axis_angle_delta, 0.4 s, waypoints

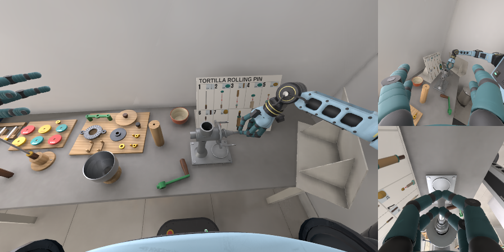R 457 -266 947, 0 37 -93, -100 -1 0, 0, tips 19 -4 131, 19 9 131, -19 2 130, -19 -11 130. L 412 347 1231, 34 -94 -7, -90 -34 26, 112, tips 19 66 131, 19 -66 131, -19 -66 131, -19 66 131. Base. Camera 127 -5 1442, 61 -4 -79, -7 -100 0

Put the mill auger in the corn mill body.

right position: 0.0 1.2 -0.1; rotation: -0.06 0.09 -0.99 0.5; thumb: 0.0 0.2 -0.1; index: 0.0 -0.4 -0.1; middle: 0.0 -0.3 -0.1; ring: 0.0 0.3 -0.1
left position: 0.0 0.0 0.0; rotation: -0.99 0.11 0.00 0.1
base: 0.0 0.0 0.0
